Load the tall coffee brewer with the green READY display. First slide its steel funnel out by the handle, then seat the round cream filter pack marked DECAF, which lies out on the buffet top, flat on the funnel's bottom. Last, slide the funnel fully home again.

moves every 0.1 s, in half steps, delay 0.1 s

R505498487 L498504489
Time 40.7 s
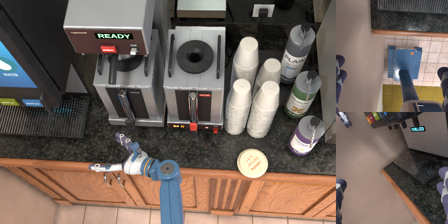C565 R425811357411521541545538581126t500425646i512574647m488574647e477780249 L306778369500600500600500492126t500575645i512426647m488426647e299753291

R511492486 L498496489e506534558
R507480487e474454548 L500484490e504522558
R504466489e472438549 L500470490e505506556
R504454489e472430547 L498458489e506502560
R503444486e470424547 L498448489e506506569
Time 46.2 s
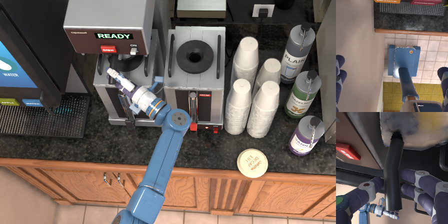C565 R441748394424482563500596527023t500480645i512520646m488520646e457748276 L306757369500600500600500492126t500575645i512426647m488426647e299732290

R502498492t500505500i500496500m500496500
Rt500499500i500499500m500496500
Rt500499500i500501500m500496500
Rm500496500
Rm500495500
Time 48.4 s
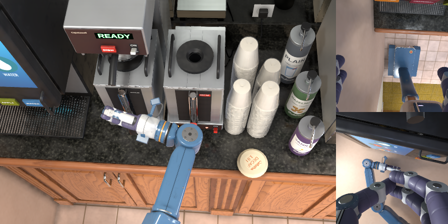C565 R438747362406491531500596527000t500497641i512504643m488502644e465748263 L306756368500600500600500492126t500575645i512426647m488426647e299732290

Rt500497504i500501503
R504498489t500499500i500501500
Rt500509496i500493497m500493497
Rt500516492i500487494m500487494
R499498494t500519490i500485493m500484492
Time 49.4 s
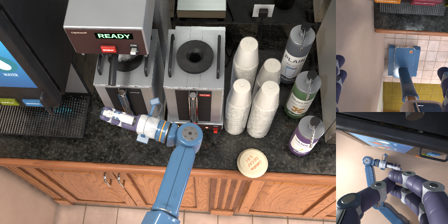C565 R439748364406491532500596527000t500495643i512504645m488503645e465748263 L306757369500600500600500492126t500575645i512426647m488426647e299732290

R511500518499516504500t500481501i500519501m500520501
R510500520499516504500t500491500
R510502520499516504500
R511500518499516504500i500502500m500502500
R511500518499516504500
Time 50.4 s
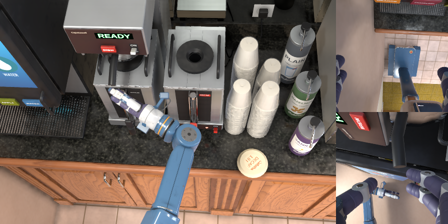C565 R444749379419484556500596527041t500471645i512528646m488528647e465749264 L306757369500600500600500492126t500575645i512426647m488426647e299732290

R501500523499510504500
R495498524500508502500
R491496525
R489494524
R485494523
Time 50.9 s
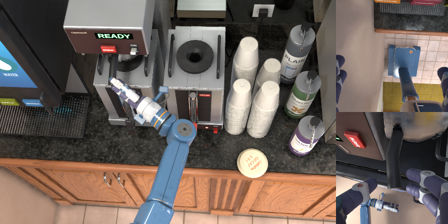C565 R444749387424483562500596527041t500471645i512528646m488528647e462748269 L306757369500600500600500492126t500575645i512426647m488426647e299732290

R485494522
R491496513
R498496502
hold
hold
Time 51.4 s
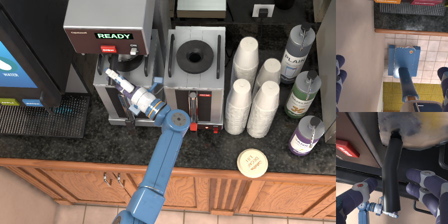C565 R440748394424483562500596527041t500471645i512528646m488528647e457747275 L306757369500600500600500492126t500575645i512426647m488426647e299732290

hold
hold
R502498492500504502500t500504500i500495500m500495500
R502498490
Rt500504500i500495500m500495500
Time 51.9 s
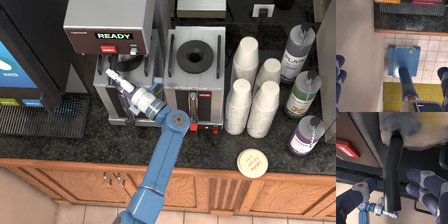C565 R440748393424482563500596527039t500471645i512527646m488527647e457747275 L306757369500600500600500492126t500575645i512426647m488426647e299732290

Rt500504500i500495500m500495500
R504498493t500504500i500495500m500495500
Rt500504500i500495500m500495500
Rt500504500i500495500m500495500
Rt500504500i500495500m500495500
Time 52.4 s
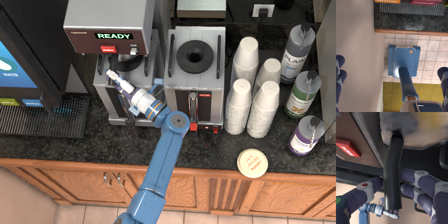C565 R440748393424482563500596527025t500478645i512519646m488519647e458747274 L306757369500600500600500492126t500575645i512426647m488426647e299732290

Rt500504500i500495500m500495500
Rt500504501i500501500m500495500
Rt500499501i500501500m500495500
Rm500495500
Rm500495500
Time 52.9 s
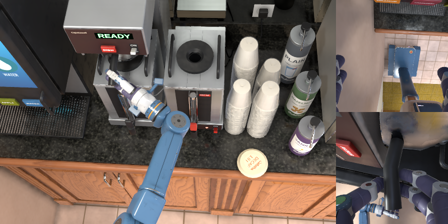C565 R440748393424482563500596527016t500482646i512518647m488512647e458747274 L306757369500600500600500492126t500575645i512426647m488426647e299732290

Rm500494500
Rt500508497i500494498m500496498
Rt500519492i500485495m500488494
Rt500528486i500478491m500481489
Ri500479491
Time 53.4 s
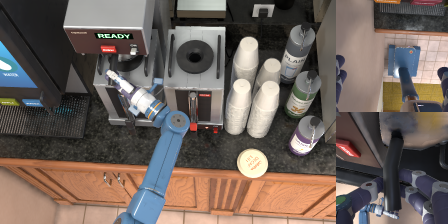C565 R440748393424482563500596527011t500484645i512516647m488508646e457747274 L306757369500600500600500492126t500575645i512426647m488426647e299732290

R506498489t500526485i500477489m500481489
R509498487t500526486i500475489
R512500482m500485492
R517500477i500475488m500489495
R521500466500498500500m500488494
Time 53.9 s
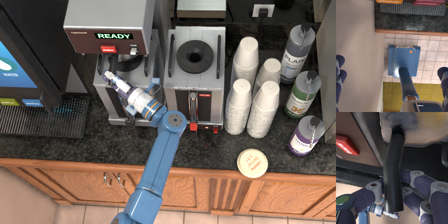C565 R438748393424483563500596526000t500491642i512513646m488498641e457746273 L304757370500600500600500492126t500575645i512426647m488426647e299732290

R520500451500492498500
R519498437500486498500t500521488i500476488
R518498424501480496500
R517498416501476494500m500488493
R518498412501474494500m500486492
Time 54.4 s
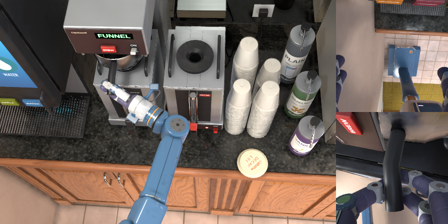C565 R437748383417486555500597526000t500492642i512511645m488498642e461746268 L305757370500600500600500492126t500575645i512426647m488426647e299732290

R520498410501474494500i500479489
R520498410501474494500t500520489m500485491
R520496412501474496500t500522487i500482491m500486492
R520496412501474496500m500485492
R522498415501476494500m500484491
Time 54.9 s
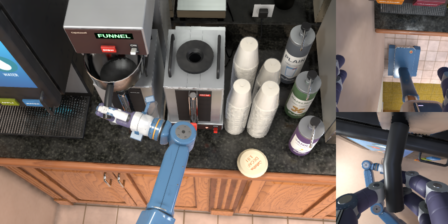C565 R435748364406491532500597526000t500495642i512506644m488499643e465748262 L304757370500600500600499492126t500575645i512426647m488426647e299732290

R521498417501476494500i500483491
R523498425499480496500t500521487
R525498440498486498500i500484492
R526498454500492498500m500482490
R528498465
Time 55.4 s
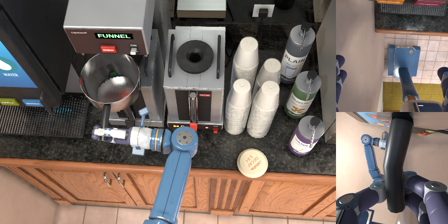C565 R433747349401497514500597526000t500496642i512504643m488501644e467748257 L304757370501600500600499492126t500575645i512426647m488426647e299732290

R527498469
R526498471
R528498473500500502500
hold
hold
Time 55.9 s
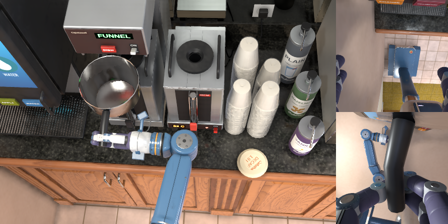C565 R433747345401497512500597526000t500497642i512504643m488501644e468748254 L304757370500600500600499492126t500575645i512426647m488426647e299732290

hold
R515500485
hold
Rt500520487m500481490
hold
R509498487
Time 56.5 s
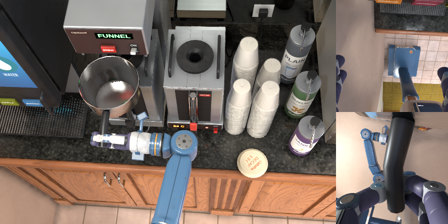C565 R433748345401497512500596526000t500497642i512503643m488500644e467748254 L305757370500600500600500492126t500575645i512426647m488426647e299732290

hold
Ri500486492
R509498487
Rt500519487m500482490
R504498489i500487493m500483490
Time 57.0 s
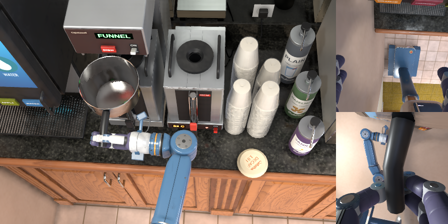C565 R432748345401497512500596526000t500497642i512502643m488500644e467748254 L305757370500600500600500492126t500575645i512426647m488426647e299732290

hold
R506498489t500518487i500488493
Rm500484491
R511498488t500510492i500494496m500491495
R524498484t500499498i500501500m500501500
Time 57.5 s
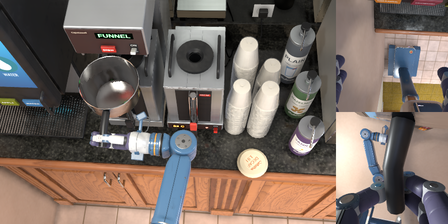C565 R432748345401497512500596526000t500497641i512502643m488499644e467748255 L305757369500600500600500492126t500575645i512426647m488426647e299732290

R532498482t500495500i500504501m500505501
R530498482t500494500i500506501m500506501
Rt500490501i500508500m500512500
Rt500475503i500522501m500522500
Rt500460502i500535499m500532498
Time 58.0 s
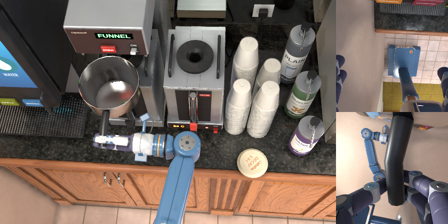C565 R435748344401497511500597526011t500487642i512515646m488514647e468749254 L305757369500600500600500492126t500575645i512426647m488426647e299732290

Rt500459502i500547496m500544497
Rt500462501i500542499m500542499
Rt500472501i500533500m500536500
Rt500481500i500517501m500520501
Ri500506501
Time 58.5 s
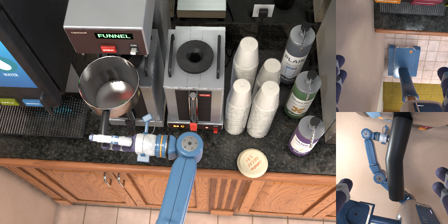C565 R436747344401497512500597526125t500430646i512573646m488572646e468749254 L306757369500600500600500492126t500575645i512426647m488426647e299732290

Ri500500501
Rm500498500
Ri500499500
Ri500499500
hold
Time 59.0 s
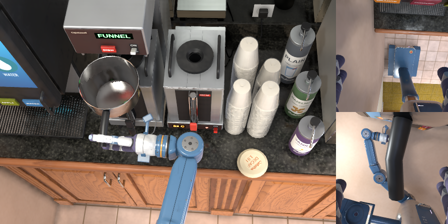C565 R436748344401497512500597526126t500425645i512574647m488573647e468749254 L306757369500600500600500492126t500575645i512426647m488426647e299732290

hold
R504498493
hold
R510498490
R531500486
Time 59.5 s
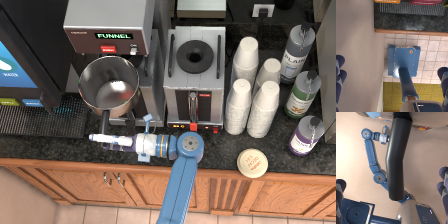C565 R437747344401497512500596526126t500424645i512574647m488574647e468749254 L306757369500600500600500492126t500575645i512426647m488426647e299732290

R556506485498504498500
R580520486498508491500
R591532486493514486500
R584544491489520482500
R575552493490524478500
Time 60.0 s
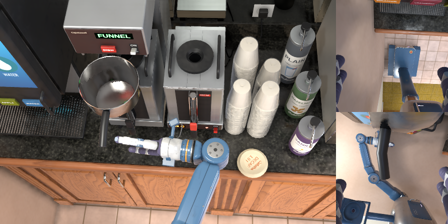C565 R455753343402505519509597522126t500424645i512574647m488574647e473755256 L306757369500600500600500492126t500575645i512426647m488426647e299732290

R566556495489526475500
R556556495487524475500
R554558497487524473500
R553558499487526473500
R551558498487524475500
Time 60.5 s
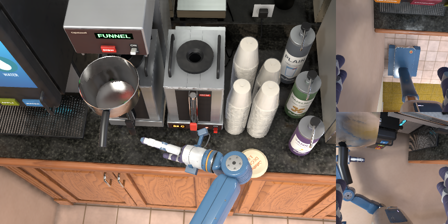C565 R473770345412530538535593508126t500424645i512574647m488574647e477761253 L306757369500600500600500492126t500575645i512426647m488426647e299732290

R549560498487524473500
R545558499489524473500
R545558499489524473500
R545560499487524473500
R545560499487524475500
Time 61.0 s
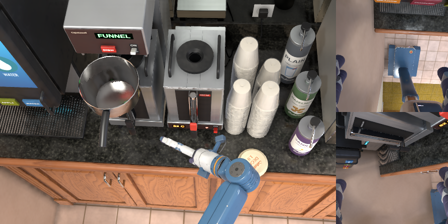C565 R488787349433554551557581488126t500425645i512574647m488574647e479764250 L306757369500600500600500492126t500575645i512426647m488426647e299732290

R546558497487524475500
R546560497487524473500
R546560497489524473500
R546560497489526473500
R544560497487524473500
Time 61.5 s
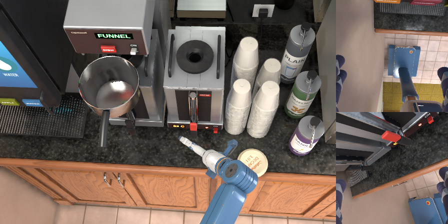C565 R503805353460573555569564466126t500425645i512574647m488574647e481767248 L306757369500600500600500492126t500575645i512426647m488426647e299732290

R544562497487524473500
R544560495489524473500
R544562495489524473500
R542560492490524471500
R542562492490524471500
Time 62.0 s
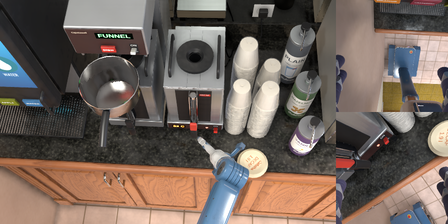C565 R517822356492585552572541444126t500425645i512574647m488574647e482769249 L306757369500600500600500492126t500575645i512426647m488426647e299732290

R542562492491524472500
R543562490491524472500
R543562490491524472500
R543562490491524472500
R543564490491524472500
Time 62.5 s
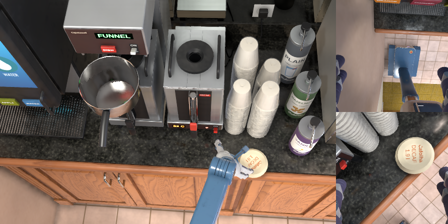C565 R531840358526587543566517427126t500425645i512574647m488574647e481771255 L306757369500600500600500492126t500575645i512426647m488426647e299732290

R543562488491524472500
R541560488491522472500
R535552491493518474500
R525538489496514481500
R513522486498510487500
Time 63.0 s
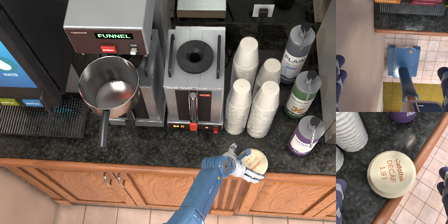C565 R544856359553579530553497415126t500425645i512574647m488574647e477773272 L306757369500600500600500492126t500575645i512426647m488426647e299732290

R503506484
hold
hold
hold
hold
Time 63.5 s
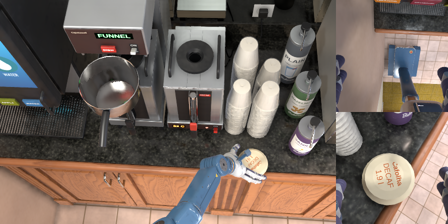C565 R545858360557577528550495414126t500425645i512574647m488574647e476775276 L306757369500600500600500492126t500575645i512426647m488426647e299732290

R505508495498502498500
R512518502499500496500
R509526504
R507532497
R504536493
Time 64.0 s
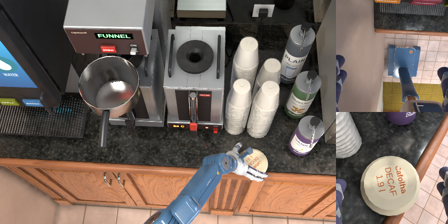C565 R548864363558577528550494414126t500425645i512574647m488574647e474778282 L306757369500600500600500492126t500575645i512426647m488426647e299732290

R500536488
R497530485
R497522485
R495510485
hold
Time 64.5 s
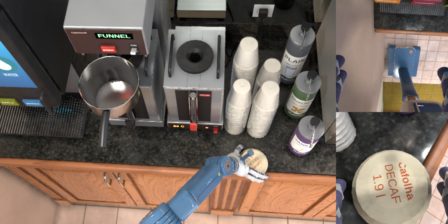C565 R550874364557577528550494414126t500425645i512574647m488574647e472787288 L306757369500600500600500492126t500575645i512426647m488426647e299732290

R491492482
hold
Rt500506500i500494500m500494500
Rt500512500i500488500m500488500
Rt500512500i500489500m500488500
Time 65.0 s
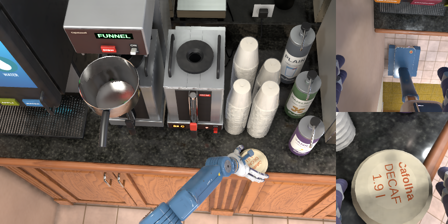C565 R550874364557577528551494414125t500428646i512570647m488570647e472787289 L306757369500600500600500492126t500575645i512426647m488426647e299732290

Rt500510500i500490500m500489500
Rt500507500i500490500m500490500
Rt500504500i500501500m500496500
Rt500497501i500501500m500500501
Rt500501502i500499501m500498501
Rt500505502i500493501m500494501
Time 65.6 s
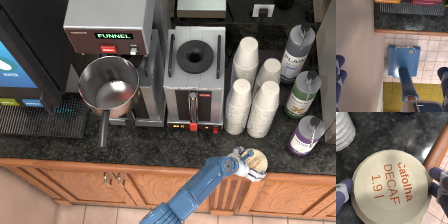C565 R550874364557577528551494414106t500437646i512561647m488559647e472787289 L306757369500600500600500492126t500575645i512426647m488426647e299732290

Rt500507502
Rt500509500i500492500m500493500
Rm500493500
Rm500493500
hold
Ri500493501
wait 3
R489492482
hold
hold
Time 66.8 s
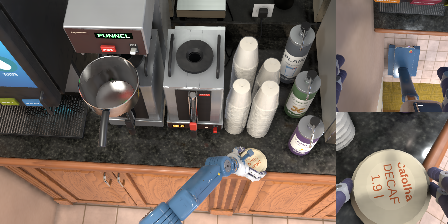C565 R550874364557577528551494414102t500439646i512558647m488557647e472787288 L306757369500600500600500492126t500575645i512426647m488426647e299732290

hold
R490470478
R489442473500500500500
R484414470500498500500
R477396471500494502500
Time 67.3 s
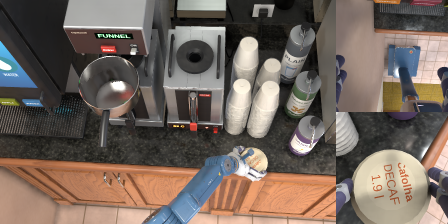C565 R549866363557577529551494414102t500439646i512558647m488557647e473782285 L306757370500600500600500492126t500575645i512426647m488426647e299732290

R473390474499490504500
R468390477499488506500
R465392481499488506500
R465394483499486506500
R461392482501484506500
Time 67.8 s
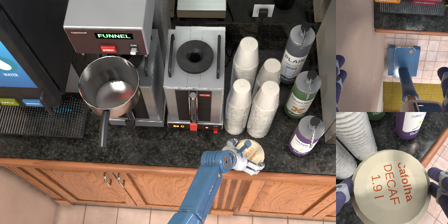C565 R542838362551579535561497421102t500439646i512558647m488557647e477768268 L306757369500600500600500492126t500575645i512426647m488426647e299732290

R459394481501484506500
R457394481501482506500
R457394483501482506500
R456396485501482506500
R454400485501482504500
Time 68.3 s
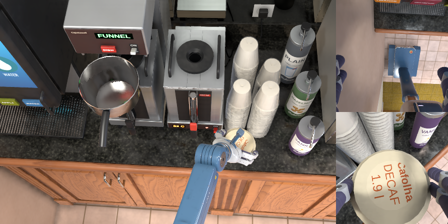C565 R531809361540580544573501432102t500439646i512558647m488557647e475759256 L306757369500600500600500492126t500575645i512426647m488426647e299732290

R454400486503482505500
R452402486503480505500
R449402488503480505500
R449404490503482505500
R446404493503482505500
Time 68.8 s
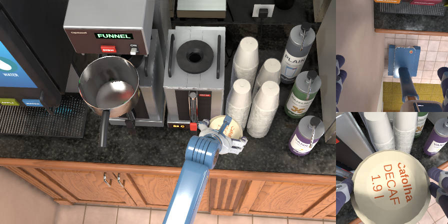C565 R518782361528580553584506447102t500439646i512558647m488557647e469749252 L306757369500600500600500492126t500575645i512426647m488426647e299732290

R442408496504480503500
R439412498505480503500
R435412497505480503500
R433418499508480502500
R428420502508478500500
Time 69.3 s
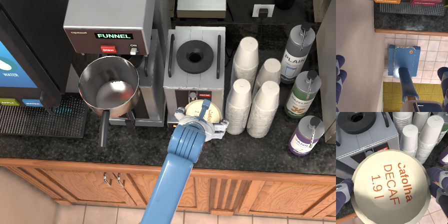C565 R502757362516578560593509464102t500439646i512558647m488557647e458739253 L306757369500600500600500492126t500575645i512426647m488426647e299732290

R424422503508478500500
R418428504508478500500
R412436509509478498500
R412444513507478497500
R405456515505476497500
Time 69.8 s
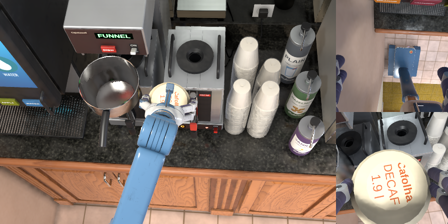C565 R479737366504573568598509485102t500439646i512558647m488557647e447732256 L306757369500600500600500492126t500575645i512426647m488426647e299732290

R402470521505474495500
R401484523503474495500
R399494524501476494500
R403504527500476492500
R409508524502478492500
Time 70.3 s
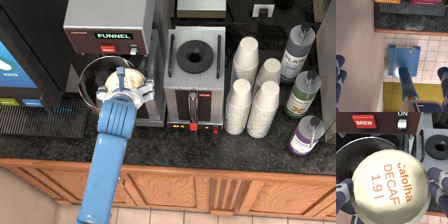C565 R452730374492572569600503508102t500439646i512558647m488557647e435728260 L306757369500600500600500492126t500575645i512426647m488426647e299732290

R429510516501482496500
R456508507500488498500
R480506500
hold
hold
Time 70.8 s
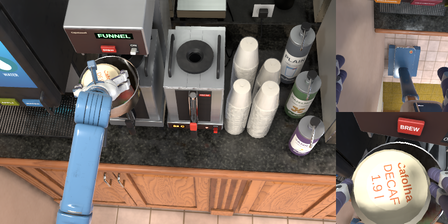C565 R438732379487572568598499520102t500439646i512558647m488557647e428726263 L306757369500600500600500492126t500575645i512426647m488426647e299732290

hold
hold
hold
R505508507496500501500
R511520518489502502500
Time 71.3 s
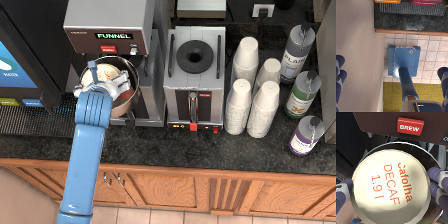C565 R438732379487573568598499520102t500439646i512558647m488557647e428726263 L306757369500600500600500492126t500575645i512426647m488426647e299732290

R507534518485502501500
R500542512486502499500
R495542505486504499500
R494540499488504500500
R495542495488504500500
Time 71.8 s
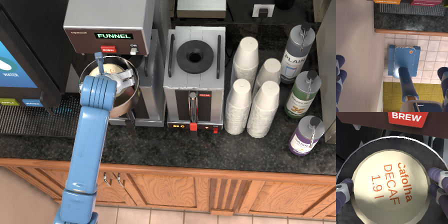C565 R439741385488581557598502518102t500439646i512558647m488557647e427731276 L306757370500600500600500492126t500575645i512426647m488426647e299732290

R497542493490502500500
R500536492496502499500
R500532490
R501522484506500501500
R500516482508500502500
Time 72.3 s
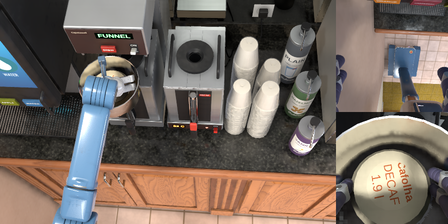C565 R439751386489584553599503517102t500439646i512558647m488557647e427731276 L306757369500600500600500492126t500575645i512426647m488426647e299732290

R499508484
hold
R499500494500500500500
hold
Rt500505502i500495501m500495501
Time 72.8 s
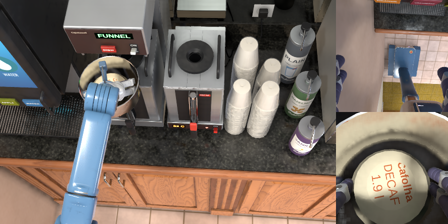C565 R439753385488582555599503517102t500439646i512558647m488557647e428729271 L306757369500600500600500492126t500575645i512426647m488426647e299732290

Rt500502500i500498500m500498500
Rt500499500i500501500m500501500
R500498492t500497500i500503500m500503500
Rt500495500i500505500m500505500
Rt500494500i500505500m500507500
Rt500495499m500507500
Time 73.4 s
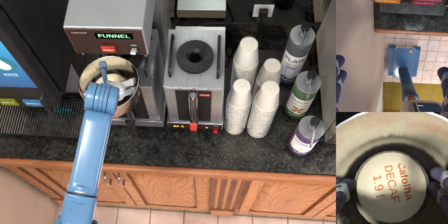C565 R439752385488582556599502517107t500437646i512562647m488560647e428729271 L306757369500600500600500492126t500575645i512426647m488426647e299732290

Rt500494498i500501500m500507499
hold
Rt500493498
hold
Rt500492497
Rt500491497
hold
Rt500490497m500503498
R498496491t500500499i500495500m500498499
R497478495498500500500t500509499i500489500m500491499
R497460495496500499500t500510499i500489500m500490499
